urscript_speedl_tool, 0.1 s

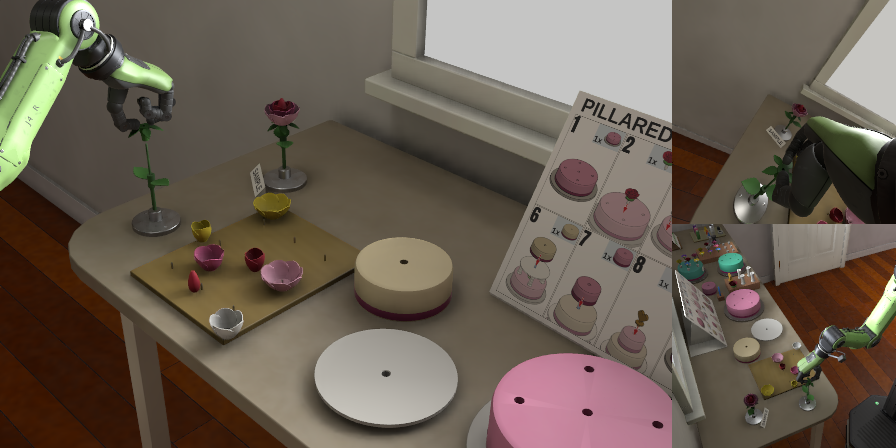R -286 568 1196, -5 100 8, 81 0 58, 4, tips 18 32 107, 19 59 108, 6 44 67, -10 41 60. Base. Camera 734, 0 52 85, 100 0 0

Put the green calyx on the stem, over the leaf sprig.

speedl(in_tool([-0.003, -0.001, 0.024, 0.00, 0.00, 0.00]), a=5)
rq_move(252)
set_thumb([0.000, 0.000, 0.000])
set_index([0.000, 0.000, 0.000])
set_middle([0.000, 0.000, 0.000])
set_ring([0.000, 0.000, 0.000])
set_base([0.000, 0.000, 0.00])
